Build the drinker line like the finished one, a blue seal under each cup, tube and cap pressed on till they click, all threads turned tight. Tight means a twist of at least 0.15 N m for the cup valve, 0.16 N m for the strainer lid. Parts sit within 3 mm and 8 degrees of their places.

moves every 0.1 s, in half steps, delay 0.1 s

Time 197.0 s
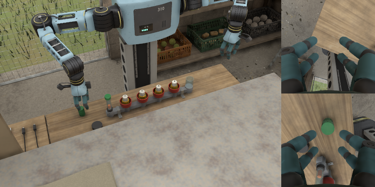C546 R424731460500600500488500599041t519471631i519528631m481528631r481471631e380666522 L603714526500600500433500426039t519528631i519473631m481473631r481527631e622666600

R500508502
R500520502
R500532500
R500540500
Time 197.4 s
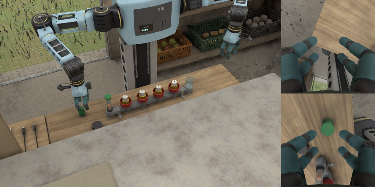C546 R424734460500600500488500599041t519471631i519528631m481528631r481471631e380666521 L603714526500600500433500426039t519528631i519473631m481473631r481527631e622666600

R498534500
R498526502
hold
hold
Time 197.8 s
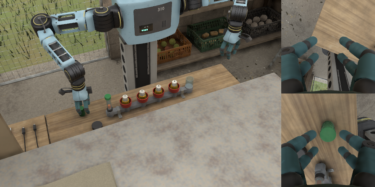C546 R423740460500600500488500599041t519471631i519528631m481528631r481471631e380665520 L603714526500600500433500426039t519528631i519473631m481473631r481527631e622666600

R500500502
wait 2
Rt500512500i500489500m500489500r500511500
Rt500503499i500494499m500495499r500506499
Rt500504500i500496500m500496500
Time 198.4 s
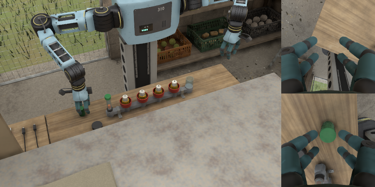C546 R423740460500600500488500599028t519478631i519522631m481523631r481477631e380665520 L603714526500600500433500426039t519528631i519473631m481473631r481527631e622666600

Rt500505500i500495500m500495500r500506500
Rt500504500i500495500m500496500r500505500
Rt499500500i500499500m500495500
Rt500504499i500493498m500496499r500503499
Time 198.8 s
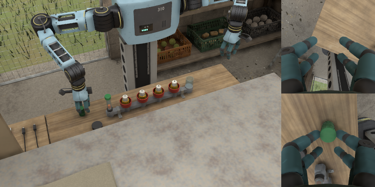C546 R423740460500600500488500599027t519478631i519521632m481519631r481482631e380665520 L603714526500600500433500426039t519528631i519473631m481473631r481527631e622666600

R500500502t500509497i500487495m500491496r500509496
Rt500512495i500482493m500487494r500513494
Rt500511496
R500490502t500512496i500482493m500492497r500508497
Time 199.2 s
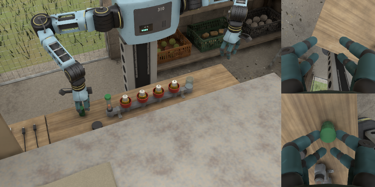C546 R423740460500600500488500599024t518480630i519520631m481508626r481493626e380665520 L603714526500600500433500426039t519528631i519473631m481473631r481527631e622666600

R500474502m500496499r500503499
R500442502e498508516
R500404502e498508516
R512378506e500508506
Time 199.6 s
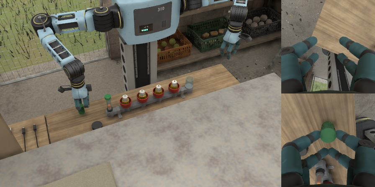C546 R424731460500600500488500599024t518480630i519520631m481507626r481493626e380666522 L603714526500600500433500426039t519528631i519473631m481473631r481527631e622666599

R534368511e502504486
R564378517
R598400522
R624426520
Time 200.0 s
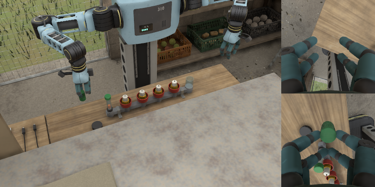C546 R433710462500600499488501599024t518480630i519520631m481507626r481493626e381666517 L603714526500600500433500426039t519528631i519473631m481473631r481527631e622666599

R640448514
R648462511
R652472517
R653480531
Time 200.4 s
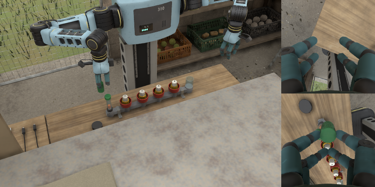C546 R458702464499600500488500599024t518480630i519520631m481507626r481493626e389661494 L603714526500600500433500426039t519528631i519473631m481473631r481527631e622666599

R649484547e600462382
R645490562
R639492574
R637496574
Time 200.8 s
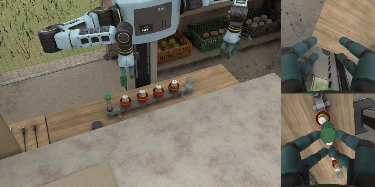C546 R483700472499600499488500599024t518480630i519520631m481507626r481493626e408655475 L603714526500600500433500426039t519528631i519473631m481473631r481527631e621666600

R641500564
R647504553
R651508547e665478459
R651510547
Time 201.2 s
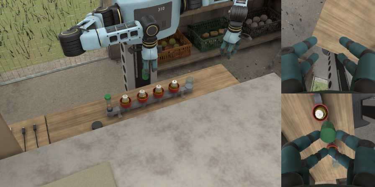C546 R508701482499600500488500599024t518480630i519520631m481507626r481493626e434650463 L603714526500600500433500426039t519528631i519473631m481473631r481527631e621666600

R649512545
R649516545
R647522543
R647526543
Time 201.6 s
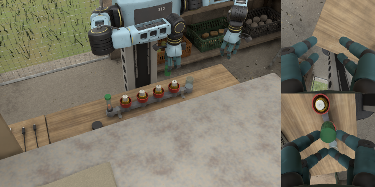C546 R534703489499600500488500599024t518480630i519520631m481507626r481493626e462649463 L603714526500600500433500426039t519528631i519473631m481473631r481527631e621666600

R643532544
R629536540
R607542532t500511497i499481493
R576540525
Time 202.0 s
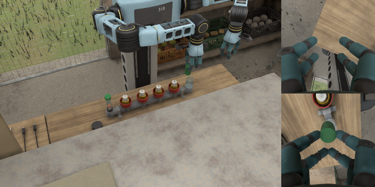C546 R557709495498600500488500599024t518480630i519520631m481507626r481493626e484652472 L604714526500600500433500426039t519528631i519473631m481473631r481527631e621666600

R544536515
R520526508
hold
R502506502
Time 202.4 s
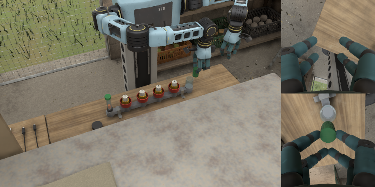C546 R563714497500600500488500599024t518480631i519520631m481507626r481493626e489655475 L603714526500600500433500426039t519528631i519473631m481473631r481527631e621666600

hold
hold
Ri499481493
R490500500i499481493
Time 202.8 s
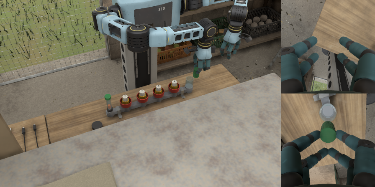C546 R563715497500600500488500599024t518480631i519520631m481507626r481493626e490655475 L603714526499600500433500426039t519528631i519473631m481473631r481527631e621666600

R480500498i499481493
R470504499i499481493
R464506497i499481493
R466508499i499481493
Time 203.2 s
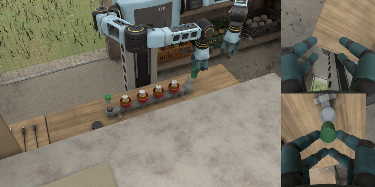C546 R559715496500600500488500599024t518480631i519520631m481507626r481493626e486655472 L603714526499600500433500426039t519528631i519473631m481473631r481527631e621666600

R474506498i498481493
R484504500i498481493
R492504500i498481493
R496506502i498481493
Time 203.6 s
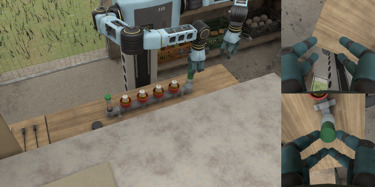C546 R556716496500600500488500599024t518480631i519520631m481507626r481493626e484655471 L603714526499600500433500426039t519528631i519473631m481473631r481527631e621666600

R496510502i498481493
R498512502i498481493
R498512502i498481493
R498510500i498481493
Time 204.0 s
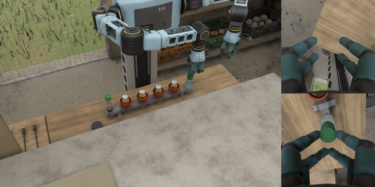C546 R556718496500600500488500599024t518480631i519520631m481507626r481493626e484656471 L603714526499600500433500426039t519528631i519473631m481473631r481527631e621666600

Ri498481493
Ri498481493
Ri498481493
Ri498481493
Ri498481493
Ri498481493
Ri498481493
R496498500i498481493
Ri498481493
Ri498481493
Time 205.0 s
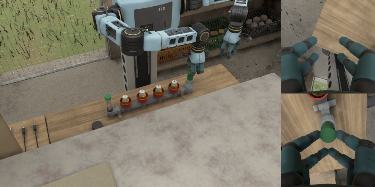C546 R556719496500600500488500599024t518480631i519520631m481507626r481493626e484656471 L603714526499600500433500426039t519528631i519473631m481473631r481527631e621666600

Ri498481493
Ri498481493
Ri498481493
R496500502i498481493
R496506502i498481493
R496514502i498481493
R498524500i498481493
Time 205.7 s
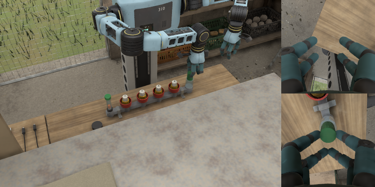C546 R556720496500600500488500599024t518480631i519520631m481507626r481493626e484657471 L603714526499600500433500426039t519528631i519473631m481473631r481527631e621666600

R498528500i498481493
R498524502i498481493
R496516502i498481493
R498508502i497481493
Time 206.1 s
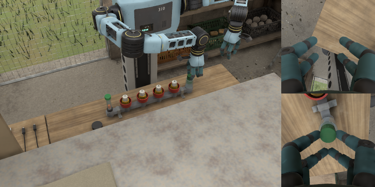C546 R556725496500600500488500599024t518480631i519520631m481507626r481493626e484659471 L603714526499600500433500426039t519528631i519473631m481473631r481527631e621666600

Ri497481493
Ri497481492
Ri497481492
Ri497481493
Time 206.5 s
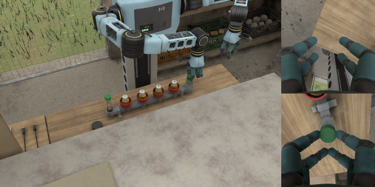C546 R556725496500600500488500599024t518480631i519520631m481507626r481493626e484659471 L603714526499600500433500426039t519528631i519473631m481473631r481527631e621666600

Rt500508498i498486495m500498499
Rt500503500i499495499m500499500r500501500
R496496500t500499500i500501500m500501500r500499500
Rt500497499i500504500m500503500r500497500
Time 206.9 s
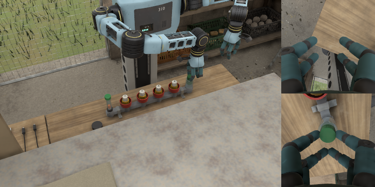C546 R556725496500600500488500599026t518479631i519521631m481507627r481493627e484659471 L603714526499600500433500426039t519528631i519473631m481473631r481527631e621666600

R496492500t500495499i500505499m500505500r500495500
R492482498500498500500t500484499i500516499m500522503r500478503
R480468492500496500500t500488500i500512500m500523504r500477504
R444456475500488500500m500520503r500480503
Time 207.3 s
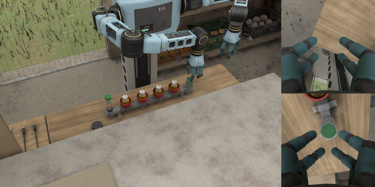C546 R555722495500600500487500599050t518466630i519532631m481523629r481477629e483657470 L603714526499600500433500426039t519528631i519473631m481473631r481527631e621666600

R407448456500478500500t500499501
R377448440500472500500m500506501r500494501
R361454434500468502500
R355462432500466502500
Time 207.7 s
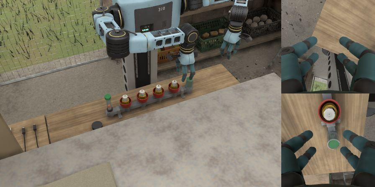C546 R537714486501600500473501596054t518465631i519535631m481534631r481466631e464653463 L603714526499600500433500426039t519528631i519473631m481473631r481527631e621666600

R353466433500464502500
R353472431500464502500m500501500
R351474429500464504500
R351480429500464504500
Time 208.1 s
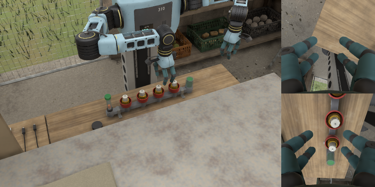C546 R512708474501600500453501588054t518465631i519535631m481535631r481465631e436653462 L603714526499600500433500426039t519528631i519473631m481473631r481527631e621666600

R349482429500464504500e351510549
R349488431500464502500e361514562
R349490431500464502500e367516574
R349496431500464502500
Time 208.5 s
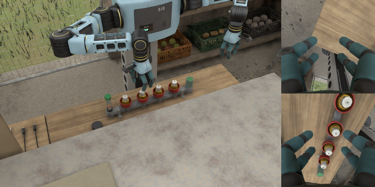C546 R487706462501600500435501576054t518465631i519535631m481535631r481465631e410656473 L603714526499600500433500426039t519528631i519473631m481473631r481527631e621666600

R351502429500464502500
R351510429500466502500
R351520429498466504500
R355536430498466504500
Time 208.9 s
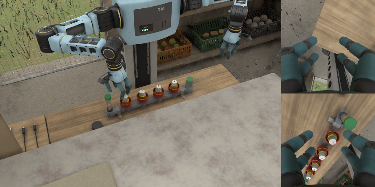C546 R461707450501600500421501561054t518465631i519535631m481535631r481465631e394660487 L603714526499600500433500426039t519528631i519473631m481473631r481527631e621666600

R363556436498468502500
R391588450498474502500
R423612465498482502500
R458620483
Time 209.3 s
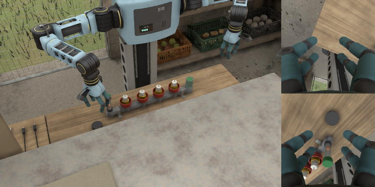C546 R442720440501600501412501548054t518465631i519535631m481535631r481465631e389664495 L603714526500600500433500426039t519528631i519473631m481473631r481527631e621666600

R482608494
R494582500
R498554502
R498528502
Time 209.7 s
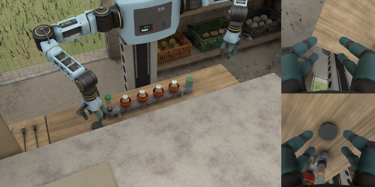C546 R440736439500600500411500546054t518465631i519535631m481535631r481465631e389665495 L603714526500600500433500426039t519528631i519473631m481473631r481527631e621666600

hold
hold
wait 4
R502500502
hold
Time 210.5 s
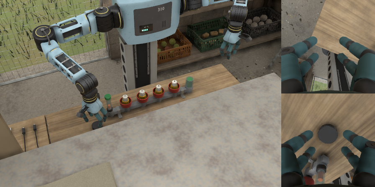C546 R439738439500600500411500546054t518465631i519535631m481535631r481465631e389665495 L603714526500600500433500426039t519528631i519473631m481473631r481527631e621666600

hold
hold
R500510502
R500522502
R500538502
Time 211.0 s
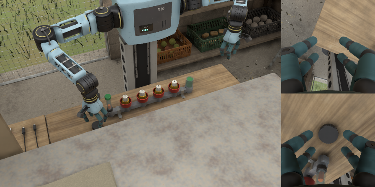C546 R440739439500600500411500546054t518465631i519535631m481535631r481465631e389666494 L603714526500600500433500426039t519528631i519473631m481473631r481527631e621666600

R500546502
R500542502
R500530502
R498516502
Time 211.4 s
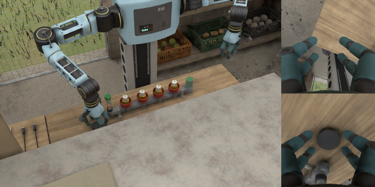C546 R440746439500600500411500546054t518465631i519535631m481535631r481465631e390667493 L603714526500600500433500426039t519528631i519473631m481473631r481527631e621666600

hold
hold
hold
Rt500506500i500494500m500494500r500506500
Rt500512500i500488500m500488500r500512500
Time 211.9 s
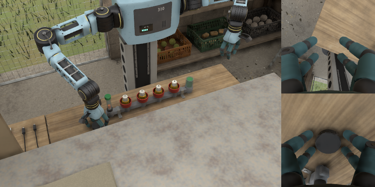C546 R440747439500600500411500546053t518465631i519535631m481535631r481466631e391667492 L603714526500600500433500426039t519528631i519473631m481473631r481527631e621666600

Rt500512500i500488500m500488500r500512500
Rt500511500i500488500m500488500r500511500
Rt500506498i500492498m500491498r500509498
Rt500514495i500480493m500479493r500521493
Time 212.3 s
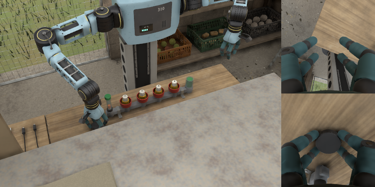C546 R440747439500600500411500546032t518476632i519525632m481525632r481476632e390667493 L603714526500600500433500426039t519528631i519473631m481473631r481527631e621666600

Rt500521491i500468485m500467485r500532485
Rt500522490i500467484m500465483r500533483
R500496502
R500482502t499520492r500532484
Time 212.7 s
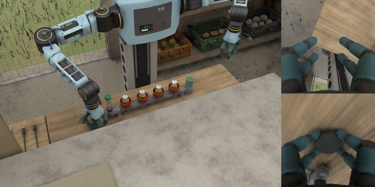C546 R440747439500600500411500546027t519480630i519522631m481524631r481478631e390667493 L603714526500600500433500426039t519528631i519473631m481473631r481527631e621666600

R500458502m500467484
R500420502t499519493
R500386502500498500500
R506364506500492500500
